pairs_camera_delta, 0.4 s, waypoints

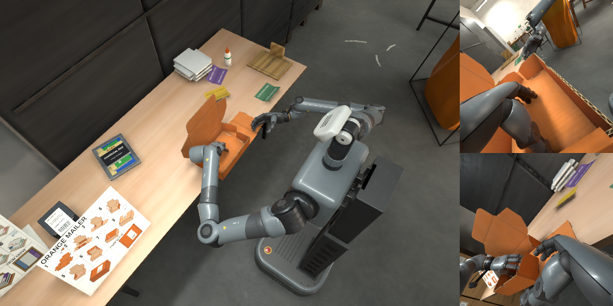R 155 -125 1550, -58 71 -39, -78 -36 51, 75, tips 17 1 124, 28 92 125, 6 92 125, -17 92 121. L -55 26 1528, 4 48 88, -53 76 -38, 96, tips 17 14 122, 29 -106 123, 6 -107 124, -18 -107 121. Base. Camera 2237, -4 -51 -86

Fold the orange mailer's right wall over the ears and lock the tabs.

R: position x=+60 y=+29 z=+6 rotation rx=-6.1 ry=+2.0 rz=-1.3 grip=+17 thumb thumb_x=+0 thumb_y=-9 thumb_z=+0 index index_x=+1 index_y=+9 index_z=+0 middle middle_x=+0 middle_y=+9 middle_z=+0 ring ring_x=-1 ring_y=+9 ring_z=+0 | L: position x=-2 y=+6 z=+9 rotation rx=-1.1 ry=+0.0 rz=-0.2 grip=-1 thumb thumb_x=-1 thumb_y=-3 thumb_z=+1 index index_x=+0 index_y=+1 index_z=+0 middle middle_x=+0 middle_y=-2 middle_z=+1 ring ring_x=+0 ring_y=+0 ring_z=+0 | base forward=+0 left=+0 turn_left=+0.0
